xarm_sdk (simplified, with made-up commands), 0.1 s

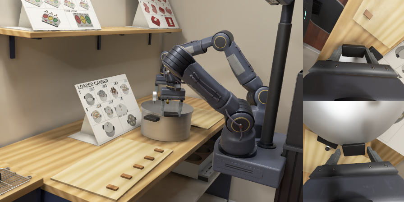R 564 -152 162, 0 -1 -100, 84 54 0, 84. L 401 102 156, 0 0 -100, 84 54 0, 70. Base. Camera -241 1505 613, 46 -85 -25, -87 -49 7
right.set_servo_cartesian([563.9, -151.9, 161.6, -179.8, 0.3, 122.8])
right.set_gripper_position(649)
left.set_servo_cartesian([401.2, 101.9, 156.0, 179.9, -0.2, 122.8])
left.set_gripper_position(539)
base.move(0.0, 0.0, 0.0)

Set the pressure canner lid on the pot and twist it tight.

right.set_servo_cartesian([563.6, -151.7, 156.1, -179.8, 0.3, 122.8])
left.set_servo_cartesian([401.5, 101.5, 156.4, 179.9, 0.3, 123.1])
left.set_gripper_position(430)
base.move(0.0, -0.1, 0.0)
